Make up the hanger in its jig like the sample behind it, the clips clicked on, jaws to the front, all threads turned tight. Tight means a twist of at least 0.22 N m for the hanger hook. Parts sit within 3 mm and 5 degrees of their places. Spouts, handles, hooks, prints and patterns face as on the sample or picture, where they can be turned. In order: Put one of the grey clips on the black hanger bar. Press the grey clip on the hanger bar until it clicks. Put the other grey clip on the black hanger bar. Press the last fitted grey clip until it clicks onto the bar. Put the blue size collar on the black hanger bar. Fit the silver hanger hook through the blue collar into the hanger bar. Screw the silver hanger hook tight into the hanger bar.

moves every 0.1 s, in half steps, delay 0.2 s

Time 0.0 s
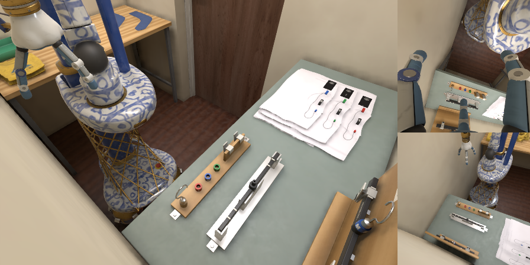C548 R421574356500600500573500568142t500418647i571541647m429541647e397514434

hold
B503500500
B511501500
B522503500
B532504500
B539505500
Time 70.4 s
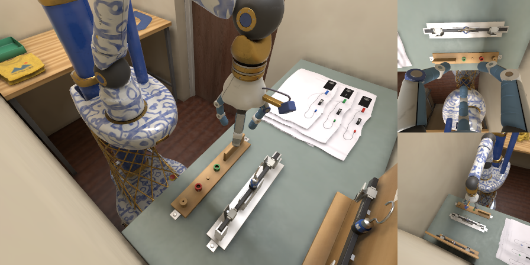C548 R524594333500600500405500469059t500463647i533519647m468518647e459520382

done
